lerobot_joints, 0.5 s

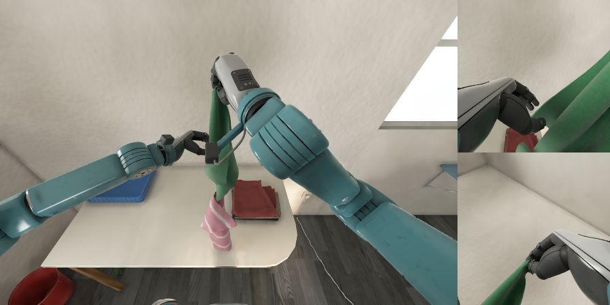R joints 55 10 -51 131 -10 -82 45, 457 20 866, 80 29 -53, 50 19 85, 0, tips 15 46 121, 21 55 126, 4 54 124. L joints 51 45 -64 110 34 -30 106, 507 48 659, 12 -90 -42, -99 -14 0, 28, tips 15 -26 124, 21 -68 125, 4 -69 125. Torso joints 747. Base. Head 0 42. Camera 94 0 1011, 74 0 -67, 0 -100 0
{"right_j1.pos": 55.0, "right_j2.pos": 10.4, "right_j3.pos": -50.9, "right_j4.pos": 131.2, "right_j5.pos": -10.3, "right_j6.pos": -82.1, "right_j7.pos": 45.5, "right_grip.pos": 0, "right_thumb_x.pos": 14.5, "right_thumb_y.pos": 46.1, "right_thumb_z.pos": 121.5, "right_index_x.pos": 21.4, "right_index_y.pos": 54.8, "right_index_z.pos": 125.5, "right_middle_x.pos": 4.2, "right_middle_y.pos": 53.9, "right_middle_z.pos": 124.1, "left_j1.pos": 50.9, "left_j2.pos": 45.0, "left_j3.pos": -63.7, "left_j4.pos": 110.2, "left_j5.pos": 34.1, "left_j6.pos": -29.6, "left_j7.pos": 105.8, "left_grip.pos": 29, "left_thumb_x.pos": 15.1, "left_thumb_y.pos": -26.1, "left_thumb_z.pos": 124.0, "left_index_x.pos": 21.1, "left_index_y.pos": -68.2, "left_index_z.pos": 124.9, "left_middle_x.pos": 4.1, "left_middle_y.pos": -69.1, "left_middle_z.pos": 125.0, "t1.pos": 746.8, "forward.pos": 0.0, "left.pos": 0.0, "turn_left.pos": 0.0, "pan.pos": 0.0, "tilt.pos": 42.1}

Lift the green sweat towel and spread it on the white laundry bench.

{"right_j1.pos": 55.0, "right_j2.pos": 10.4, "right_j3.pos": -50.9, "right_j4.pos": 131.3, "right_j5.pos": -10.3, "right_j6.pos": -82.0, "right_j7.pos": 45.5, "right_grip.pos": 0, "right_thumb_x.pos": 20.5, "right_thumb_y.pos": 75.8, "right_thumb_z.pos": 103.7, "right_index_x.pos": 19.3, "right_index_y.pos": 29.9, "right_index_z.pos": 112.0, "right_middle_x.pos": 4.8, "right_middle_y.pos": 43.6, "right_middle_z.pos": 118.5, "left_j1.pos": 49.6, "left_j2.pos": 41.7, "left_j3.pos": -63.2, "left_j4.pos": 108.7, "left_j5.pos": 31.4, "left_j6.pos": -30.7, "left_j7.pos": 106.3, "left_grip.pos": 30, "left_thumb_x.pos": 15.1, "left_thumb_y.pos": -24.8, "left_thumb_z.pos": 124.0, "left_index_x.pos": 21.0, "left_index_y.pos": -68.1, "left_index_z.pos": 126.1, "left_middle_x.pos": 4.1, "left_middle_y.pos": -69.0, "left_middle_z.pos": 125.1, "t1.pos": 746.8, "forward.pos": 0.1, "left.pos": 0.0, "turn_left.pos": 0.0, "pan.pos": 0.0, "tilt.pos": 42.1}
